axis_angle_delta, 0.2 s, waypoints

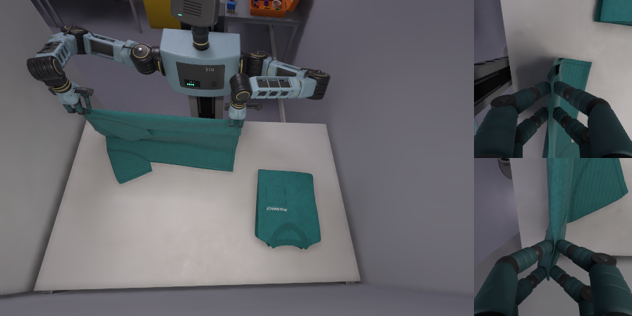R 282 -458 266, -7 0 -100, 100 0 -7, 1, tips 19 -6 130, 19 11 131, -19 2 130, -19 -15 130. L 312 147 261, -7 0 -100, 100 1 -7, 1, tips 19 7 131, 19 -10 132, -19 -11 132, -19 6 132. Base. Camera 859 75 1056, -43 9 -90, 1 100 9

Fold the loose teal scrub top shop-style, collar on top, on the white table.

right position: 0.0 0.0 0.0; rotation: 0.29 0.69 -0.66 0.1; gripper: 0.0; thumb: 0.0 2.8 -1.8; index: 0.0 -4.0 -3.0; middle: 0.0 -3.5 -3.1; ring: 0.0 3.6 -2.4
left position: 0.0 0.0 0.0; rotation: 0.42 -0.23 -0.88 0.1; gripper: 0.0; thumb: 0.0 -2.8 -2.0; index: 0.0 4.1 -3.3; middle: 0.0 4.3 -3.4; ring: 0.0 -4.1 -3.4
base: 0.0 0.0 0.0
